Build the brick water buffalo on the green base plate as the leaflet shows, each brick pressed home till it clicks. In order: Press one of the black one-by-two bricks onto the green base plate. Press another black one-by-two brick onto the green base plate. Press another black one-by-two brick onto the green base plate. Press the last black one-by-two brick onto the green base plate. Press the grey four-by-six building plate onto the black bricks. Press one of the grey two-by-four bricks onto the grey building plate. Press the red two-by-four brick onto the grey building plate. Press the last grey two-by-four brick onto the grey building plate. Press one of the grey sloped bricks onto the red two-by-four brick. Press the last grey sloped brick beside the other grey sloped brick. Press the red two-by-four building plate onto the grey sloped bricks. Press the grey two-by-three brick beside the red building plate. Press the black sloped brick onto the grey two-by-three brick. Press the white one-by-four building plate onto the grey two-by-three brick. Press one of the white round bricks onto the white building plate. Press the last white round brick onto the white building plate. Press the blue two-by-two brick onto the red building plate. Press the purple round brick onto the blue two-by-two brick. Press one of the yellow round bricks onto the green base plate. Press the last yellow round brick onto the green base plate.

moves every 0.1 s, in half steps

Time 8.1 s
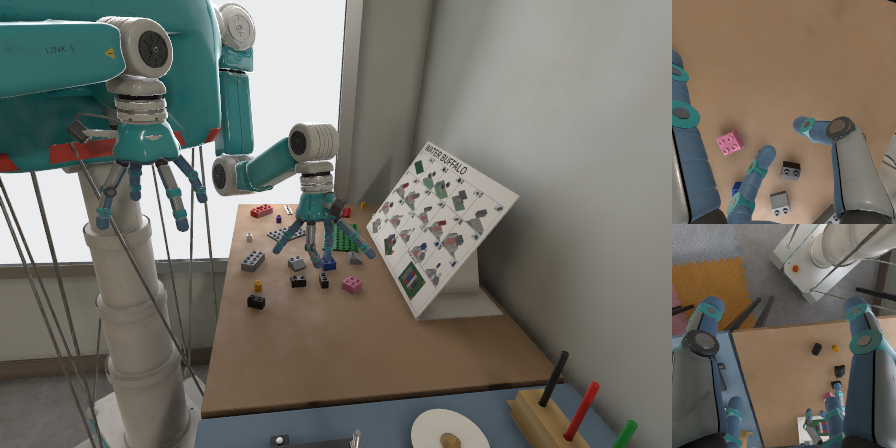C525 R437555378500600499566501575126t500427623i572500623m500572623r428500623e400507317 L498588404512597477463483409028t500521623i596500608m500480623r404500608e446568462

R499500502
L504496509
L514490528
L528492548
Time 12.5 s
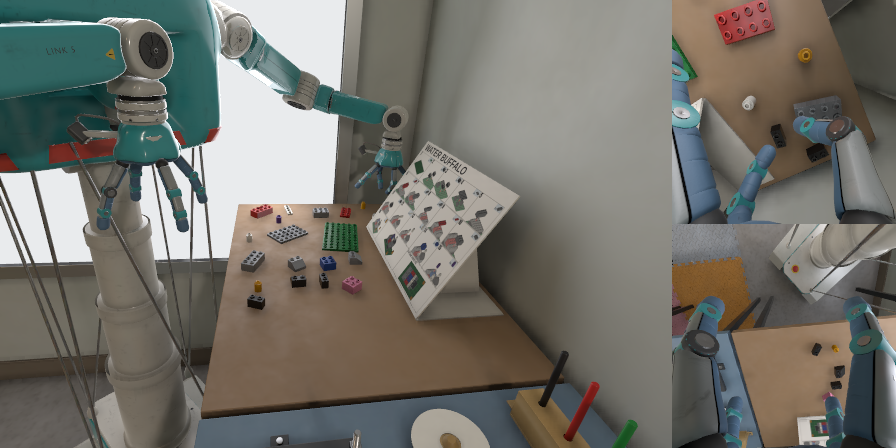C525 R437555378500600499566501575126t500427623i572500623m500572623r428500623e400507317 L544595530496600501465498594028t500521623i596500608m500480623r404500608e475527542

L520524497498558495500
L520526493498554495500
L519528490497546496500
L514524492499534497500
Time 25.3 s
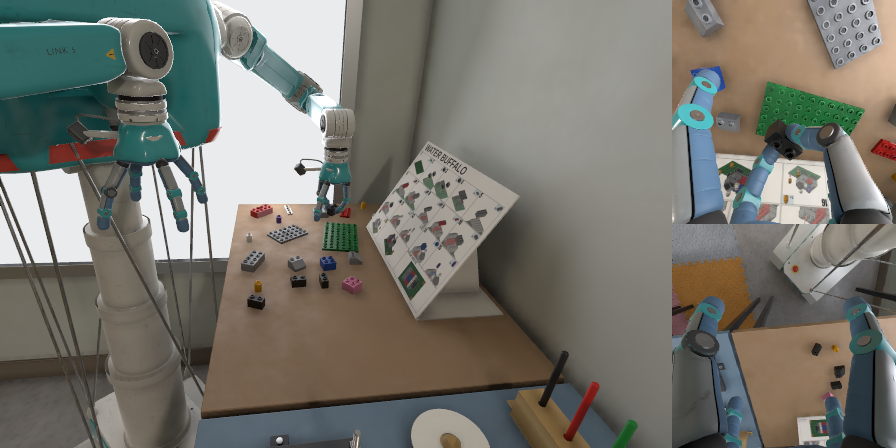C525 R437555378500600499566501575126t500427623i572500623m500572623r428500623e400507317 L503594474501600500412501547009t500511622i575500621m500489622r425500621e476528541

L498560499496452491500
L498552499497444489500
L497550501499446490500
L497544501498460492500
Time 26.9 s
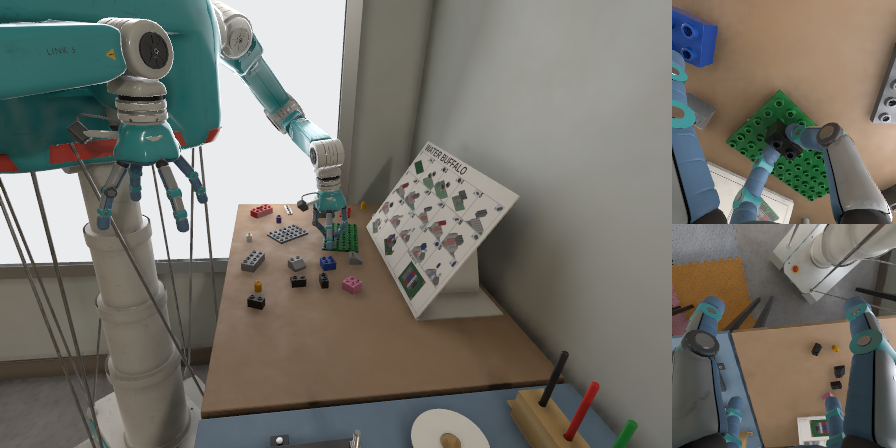C525 R437555378500600499566501575126t500427623i572500623m500572623r428500623e400507317 L503609474511599500401511502009t500511622i596500608m500489622r404500608e464543537

hold
hold
hold
L502504501501500503500
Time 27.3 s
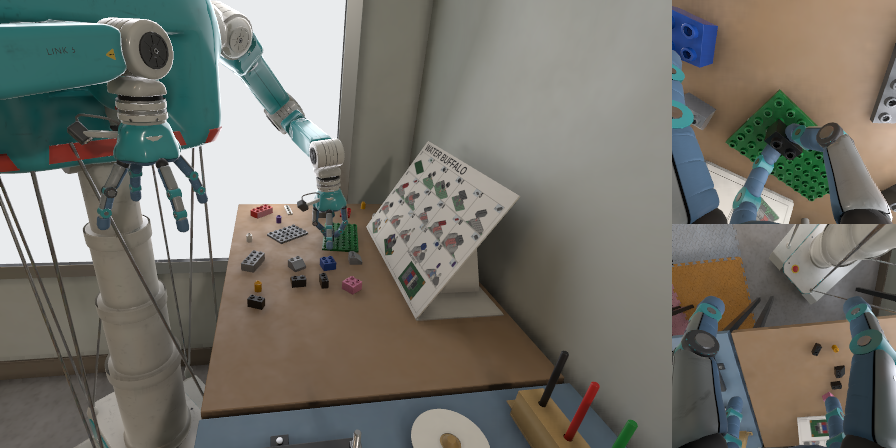C525 R437555378500600499566501575126t500427623i572500623m500572623r428500623e400507317 L503609474510599500401510502009t500511622i596500608m500489622r404500608e464543537

L502510501502498505500
L502510501
L500506500
hold
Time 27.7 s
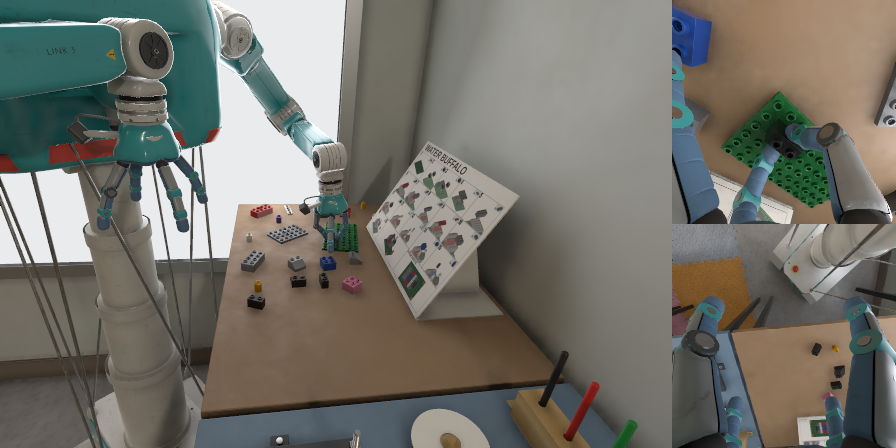C525 R437555378500600499566501575126t500427623i572500623m500572623r428500623e400507317 L503612474508600501400508502009t500511622i596500608m500489622r404500608e465544536

L497500501
L498500499
L499500497
L500500500
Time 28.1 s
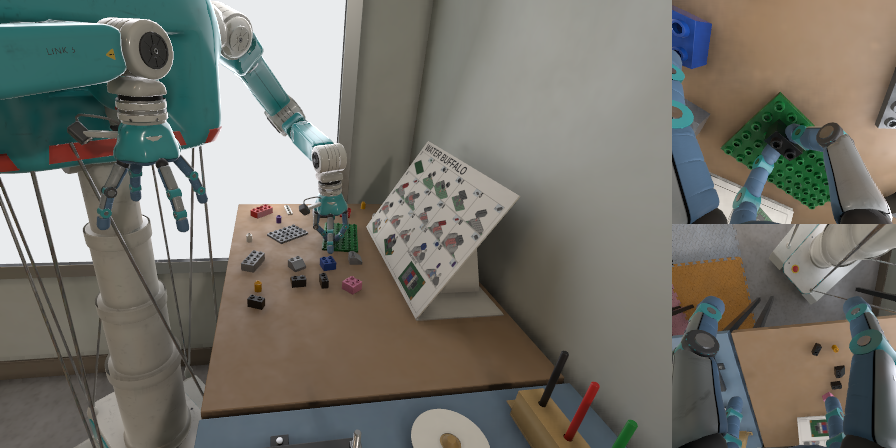C525 R437555378500600499566501575126t500427623i572500623m500572623r428500623e400507317 L503612474508600501400508502009t500511622i596500608m500489622r404500608e465545536

L502500501
L501504503
L499506502
L499510502
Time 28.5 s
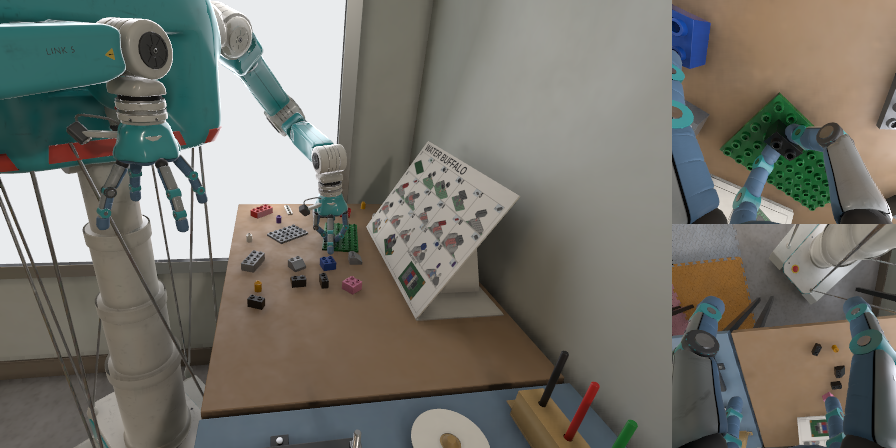C525 R437555378500600499566501575126t500427623i572500623m500572623r428500623e400507317 L503613474508600500400508502009t500511622i596500608m500489622r404500608e464545535

L499510502
hold
hold
L499504502
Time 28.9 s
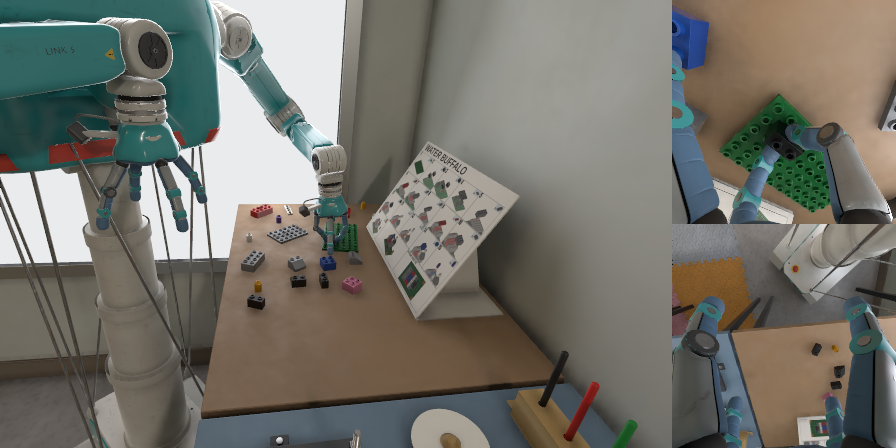C525 R437555378500600499566501575126t500427623i572500623m500572623r428500623e400507317 L503613474508600500400508502009t500511622i596500608m500489622r404500608e464545535

L499500502
hold
hold
hold
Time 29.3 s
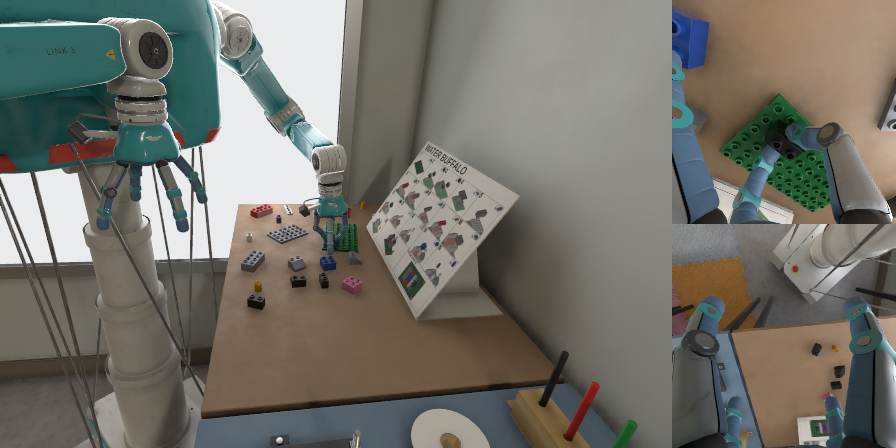C525 R437555378500600499566501575126t500427623i572500623m500572623r428500623e400507317 L503613474508600500400508502009t500511622i596500608m500489622r404500608e464545535

Lt500484490i501500499m500523485r499500499
Lt500501500i499500500m500501500r501500500
L499500502t500501500i501500500m500499500r499500500
Lt500502500i501500499m500498500r499500499
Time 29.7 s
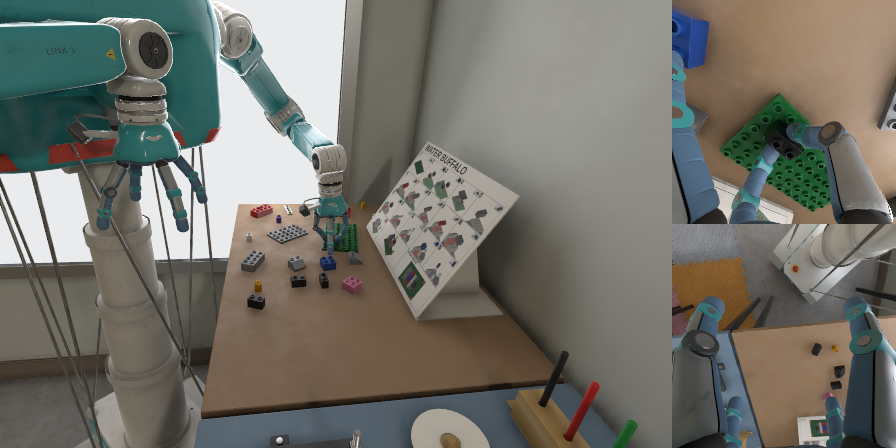C525 R437555378500600499566501575126t500427623i572500623m500572623r428500623e400507317 L503613474508600500400508502012t500512622i597500608m500487623r403500608e464545535

Lt500504500m500497500
hold
Lt500505501m500498500
Lt500505501m500497500
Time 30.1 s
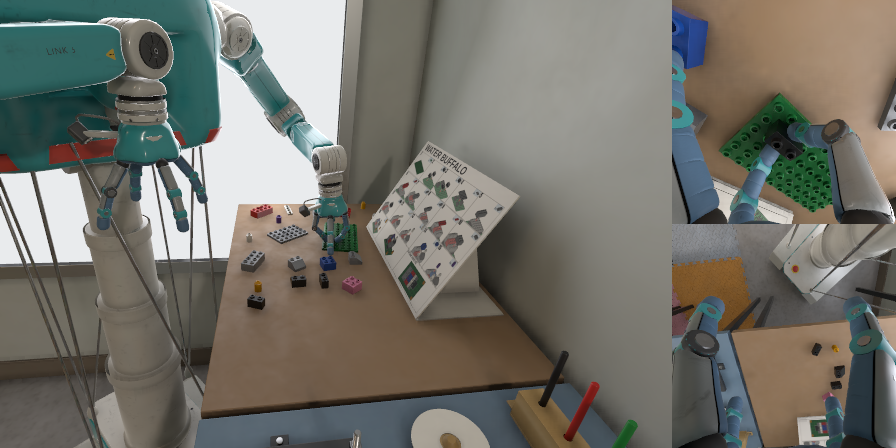C525 R437555378500600499566501575126t500427623i572500623m500572623r428500623e400507317 L503613474508600501400508502015t500514621i595500608m500486622r405500608e464545535

hold
Lt500505502m500497500
L497486501m500499500
L496466500
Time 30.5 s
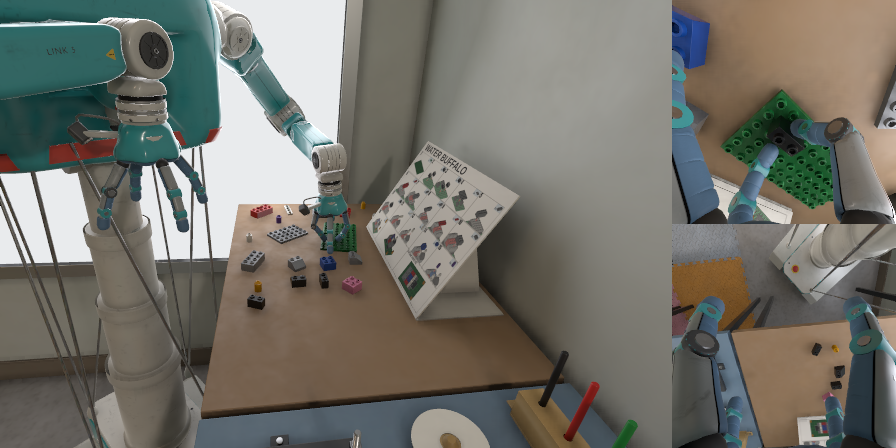C525 R437555378500600499566501575126t500427623i572500623m500572623r428500623e400507317 L503611474508600501400508502022t500518622i595500608m500483622r405500608e464545536

L495450484500498500500t500501501
L493446459499494502500t500499500i501500500m500499501r499500500
L494454433500490504500t500499500i500500501r500500501
L494470412500488504500i500500501m500499501r500500501
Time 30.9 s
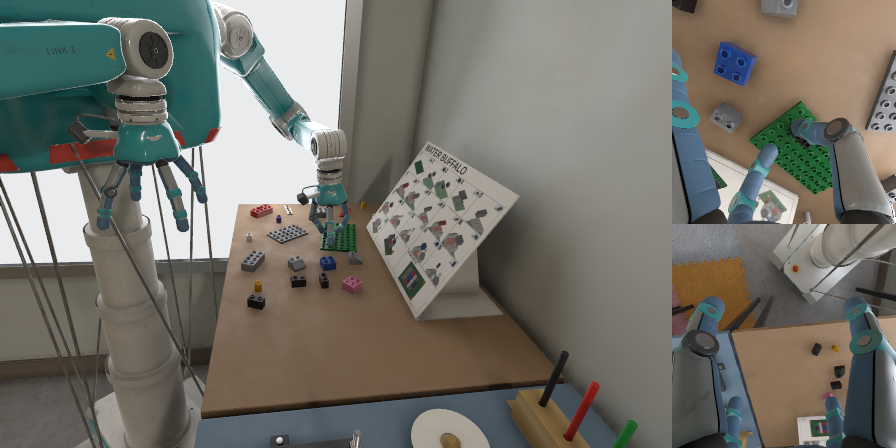C525 R437555378500600499566501575126t500427623i572500623m500572623r428500623e400507317 L502601463506600501400506496023t500518623i597500608m500482623r403500608e469547531

L494480400500486504500m500499500
L493482398499484506500t500501500
L493482402499484506500
L493484407500484504500e531522412
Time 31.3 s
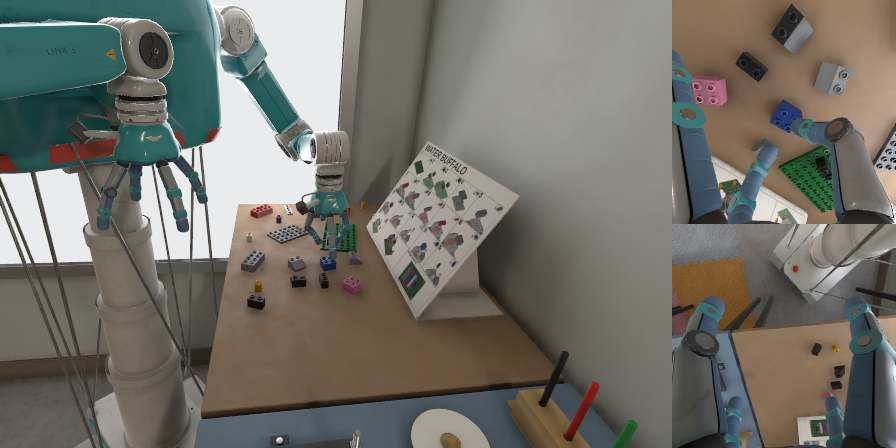C525 R437555378500600499566501575126t500427623i572500623m500572623r428500623e400507317 L500598441502600501401502484024t500519623i596500609m500482623r404500609e475556511

L494492416498488503500e534508427
L495502431498492503500e521506441
L496516454499494502500
L497526477499496502500
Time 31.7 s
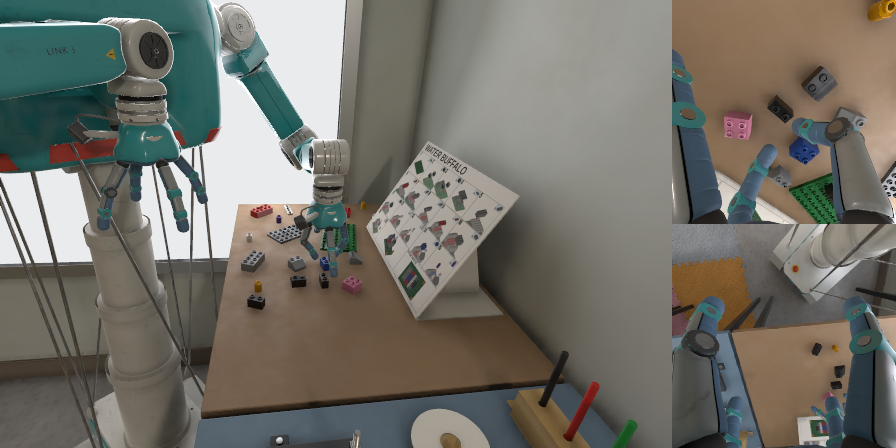C525 R437555378500600499566501575126t500427623i572500623m500572623r428500623e400507317 L499600428500600501402500478024t500519623i596500609m500481623r404500609e480558497

L498524492
hold
hold
hold
hold
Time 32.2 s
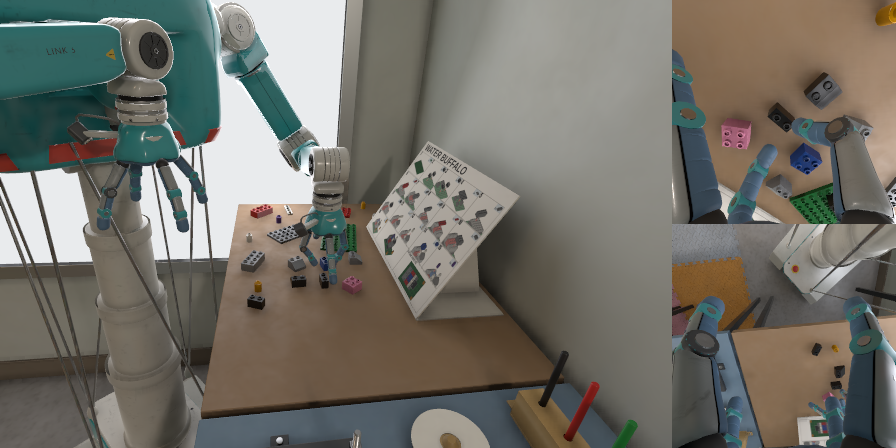C525 R437555378500600499566501575126t500427623i572500623m500572623r428500623e400507317 L499603427500600500402500478024t500519623i596500609m500481623r404500609e479559496

hold
L501498503
hold
hold
hold
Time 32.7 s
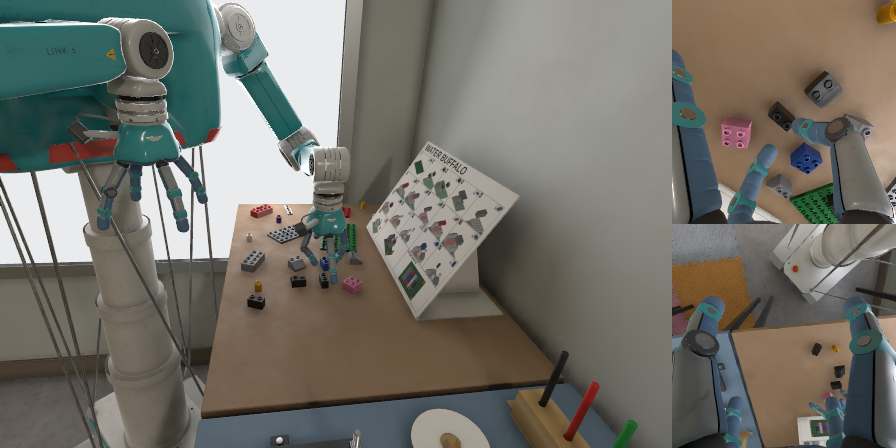C525 R437555378500600499566501575126t500427623i572500623m500572623r428500623e400507317 L499603428500600500402500478024t500519623i596500609m500481623r404500609e479559496

L500518500500498500500t500502500m500498500
L501536498
L501540498
L500534500
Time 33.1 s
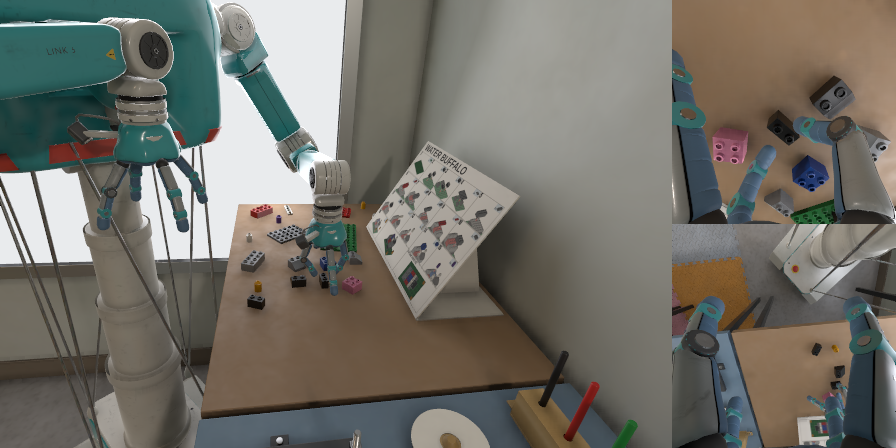C525 R437555378500600499566501575126t500427623i572500623m500572623r428500623e400507317 L500610427500600500403500477028t500521623i596500609m500480623r404500609e478560496

L499526502
L497516501
L497508501
hold
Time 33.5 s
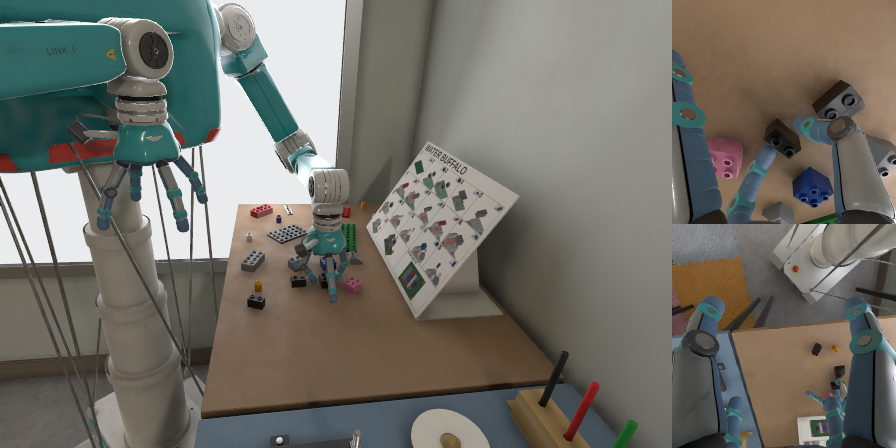C525 R437555378500600499566501575126t500427623i572500623m500572623r428500623e400507317 L499614427500600500403500477028t500521623i596500609m500480623r404500609e476560496

L500498500
hold
Lt500496500m500504500
hold
Lt500496500m500504500
Lt500495500m500505500
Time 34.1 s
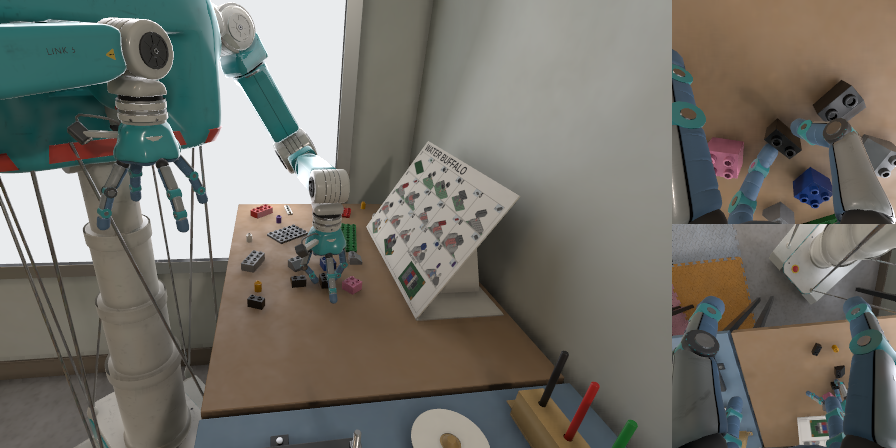C525 R437555378500600499566501575126t500427623i572500623m500572623r428500623e400507317 L499614427500600500403500477021t500517623i596500609m500483623r404500609e476560496

Lm500505500
Lt500496500m500505500
Lt500495500m500505500
Lt500495497m500508496
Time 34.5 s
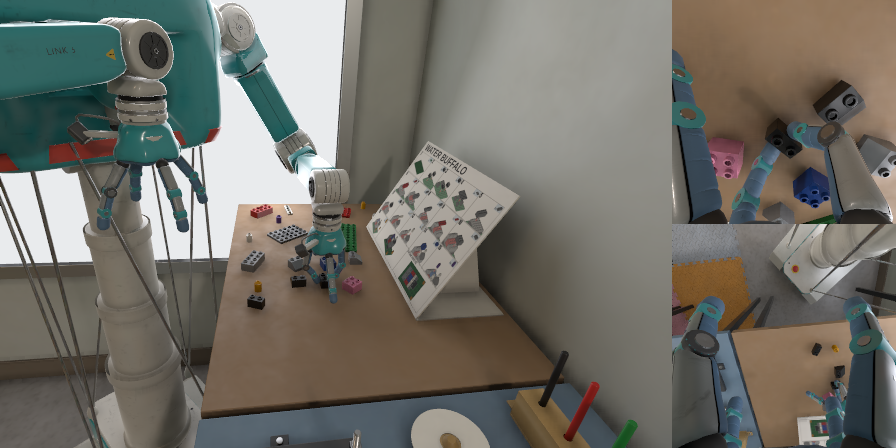C525 R437555378500600499566501575126t500427623i572500623m500572623r428500623e400507317 L499614427500600500403500477013t500513623i596500609m500487624r404500609e476560496

Lt500484489i498500502m500524483r502500502
Lt500474479i495500504m500536467r505500504
L499494502t500472477i493500506m500538463r507500506
L499474502m500537465
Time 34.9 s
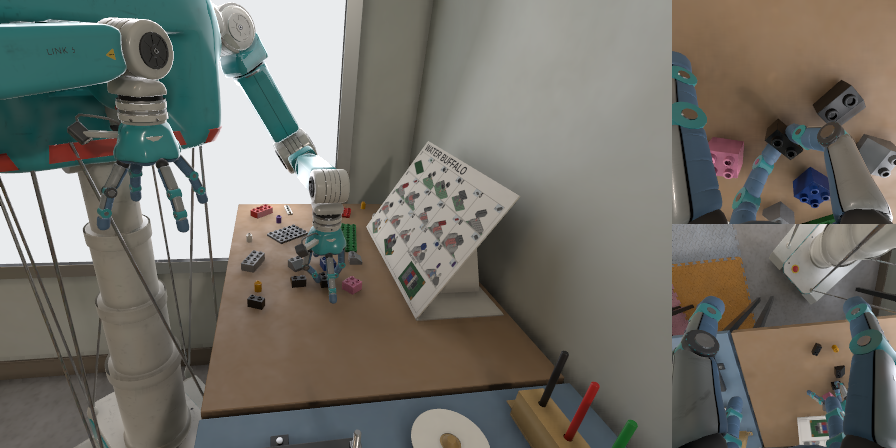C525 R437555378500600499566501575126t500427623i572500623m500572623r428500623e400507317 L499614427500600500403500477009t500511622i592500612m500489622r408500612e477560496

L501454510500502500500i495500504r505500504
L510450535501506498500t500473479i495500503r505500503
L520460564500508500500i496500503m500537464r504500503
L527474586500512500500
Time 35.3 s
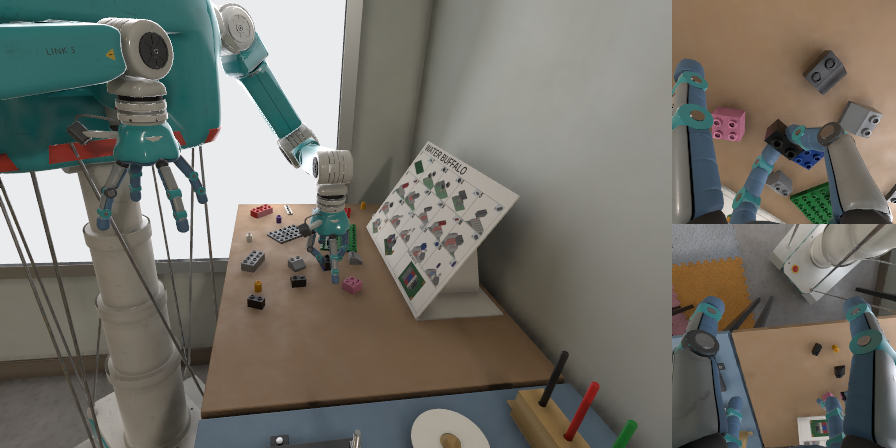C525 R437555378500600499566501575126t500427623i572500623m500572623r428500623e400507317 L502605434500600500402500481009t500511621i586500617m500489622r414500617e479557502

L531484597500514500500i496500502r504500502
L531490600500516500500i499500501r501500501e500454590
L532490598500516500500
L532490595500516500500i498500501r502500501
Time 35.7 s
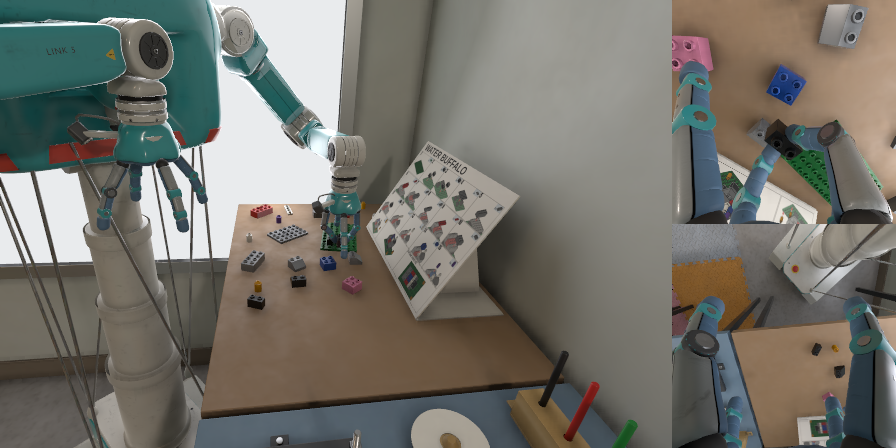C525 R437555378500600499566501575126t500427623i572500623m500572623r428500623e400507317 L509602456500600500400500492009t500511621i585500618m500489622r416500618e479548521

L528494589500514500500i499500501r501500501
L524506575501510498500
L518518558501508498500i499500500r501500500
L509528533i501500500r499500500
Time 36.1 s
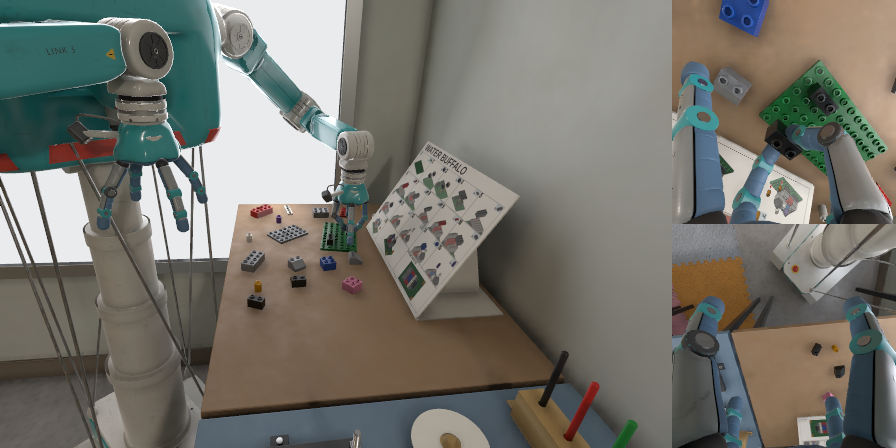C525 R437555378500600499566501575126t500427623i572500623m500572623r428500623e400507317 L514604472500600500400500501009t500511621i583500619m500489622r417500619e476540533

L505532512500502500500
L501520503500502500500i498500501r502500501
hold
hold
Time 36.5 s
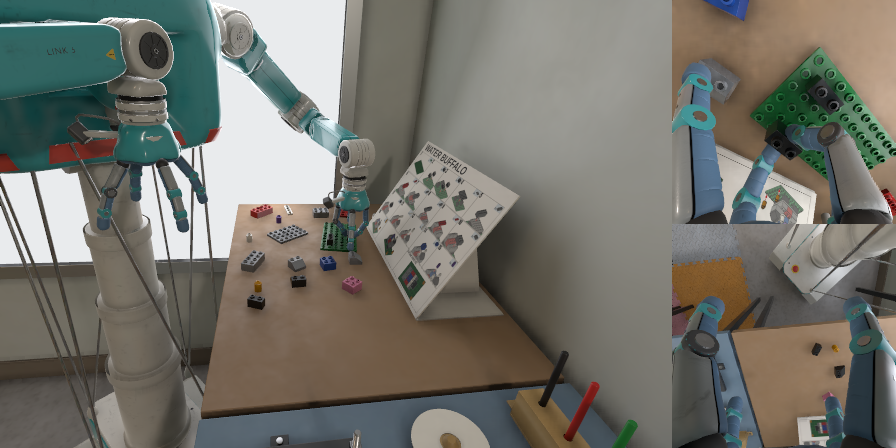C525 R437555378500600499566501575126t500427623i572500623m500572623r428500623e400507317 L515608474500600500400500502009t500511621i581500620m500489622r419500620e475541532

Li507500495r493500495
Li512500491r488500491
Li513500490r487500490
Li512500490r488500490
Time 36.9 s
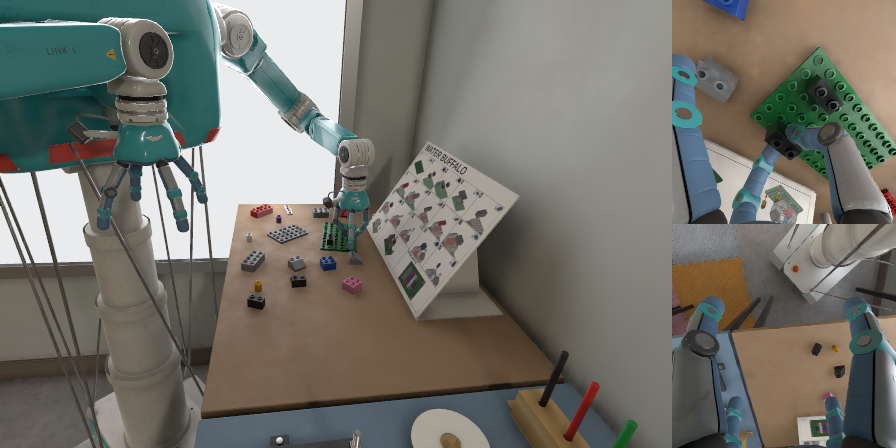C525 R437555378500600499566501575126t500427623i572500623m500572623r428500623e400507317 L515608474500600500400500502009t500511621i592500612m500489622r408500612e475541532

hold
hold
hold
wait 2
L496508500500502500500
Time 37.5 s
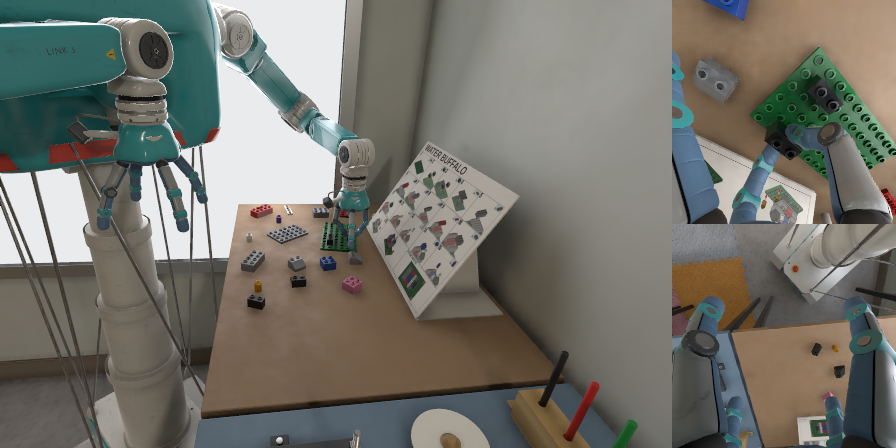C525 R437555378500600499566501575126t500427623i572500623m500572623r428500623e400507317 L515608474500600500400500502009t500511621i597500607m500489622r403500607e475541532

L492516498497502501500
L494514499497502501500
L496510500
L497506501
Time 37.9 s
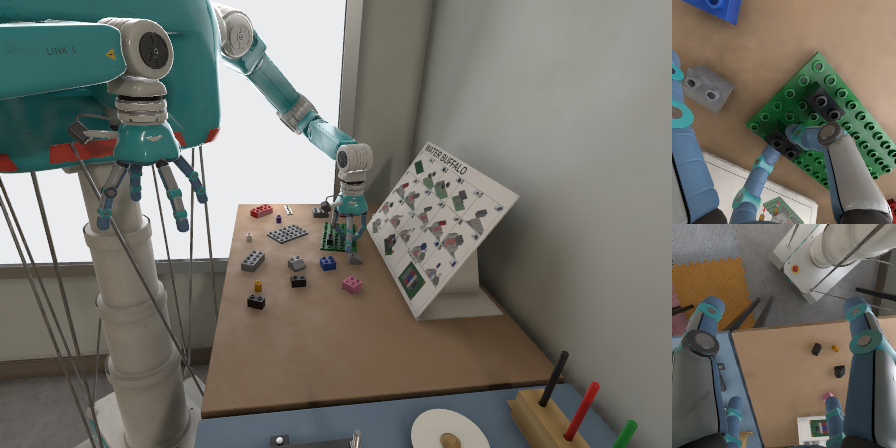C525 R437555378500600499566501575126t500427623i572500623m500572623r428500623e400507317 L514611474500600499400500504009t500511621i597500607m500489622r403500607e474542532

hold
L500500500
L501502498
hold
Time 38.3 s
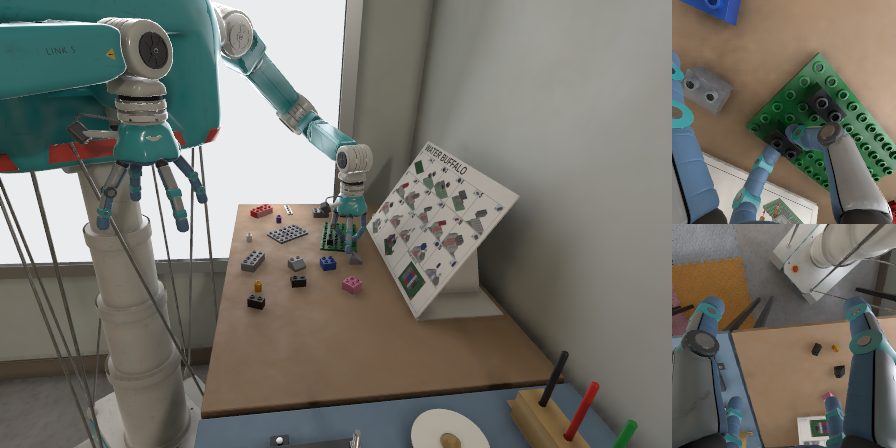C525 R437555378500600499566501575126t500427623i572500623m500572623r428500623e400507317 L514612473500600499400500504009t500511621i597500607m500489622r403500607e474542532

L502504501
L499504502
L499506502
L499510502
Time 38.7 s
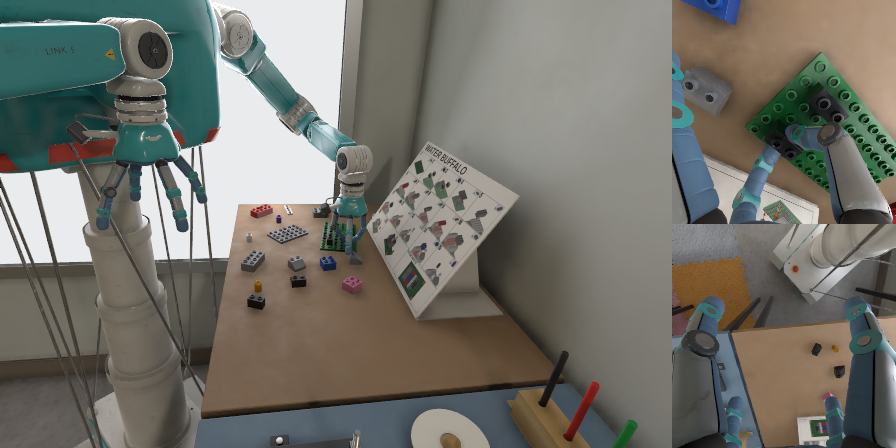C525 R437555378500600499566501575126t500427623i572500623m500572623r428500623e400507317 L514613473500600499400500504009t500511621i597500607m500489622r403500607e474543532

L499510502
hold
hold
L499504502
L499500502
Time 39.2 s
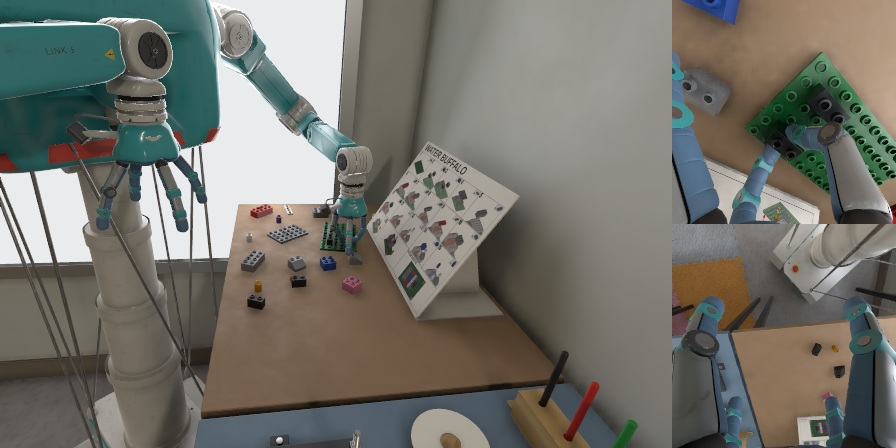C525 R437555378500600499566501575126t500427623i572500623m500572623r428500623e400507317 L514613473500600499400500504009t500511621i597500607m500489622r403500607e474543531

hold
L499500502
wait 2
Lt500485491m500522485
Lt500499500i499500500m500501500r501500500
Lt500501500i499500500m500499500r501500500
Lt500503500i501500499m500498500r499500499
Lt500503499i503500498m500497499r497500498
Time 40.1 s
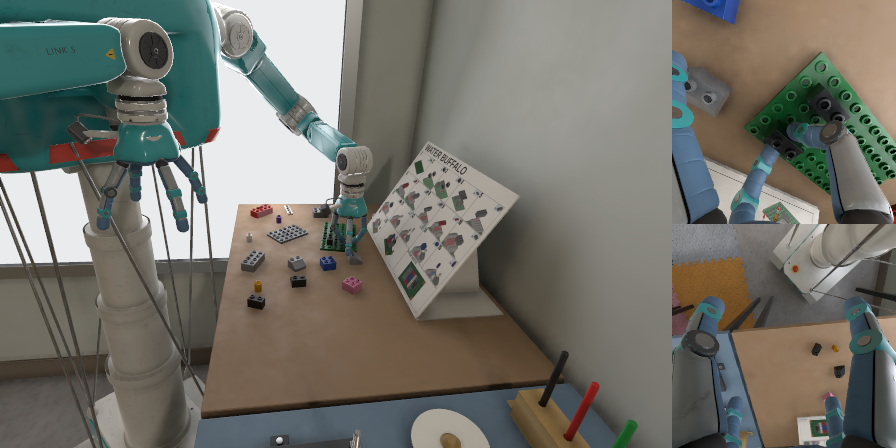C525 R437555378500600499566501575126t500427623i572500623m500572623r428500623e400507317 L514613473500600499400500504014t500513622i595500609m500486622r405500609e474543532

Lt500509500i502500498m500492500r498500498
Lt500513501i501500500m500488500r499500500
Lt500514502m500489501
Lt500506502m500490502
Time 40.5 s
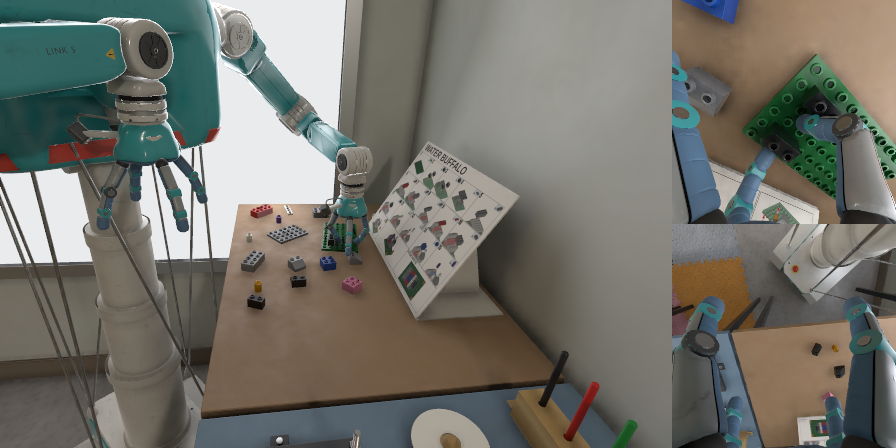C525 R437555378500600499566501575126t500427623i572500623m500572623r428500623e400507317 L514613473500600499400500504035t500525622i597500607m500477622r403500607e474543532

Lt500502501i499500501m500492502
L500486500t500496499i498500501m500505499r501500501
L499464502t500488495i497500503m500520492r503500503
L499440502t500481491i495500504m500530485r506500505
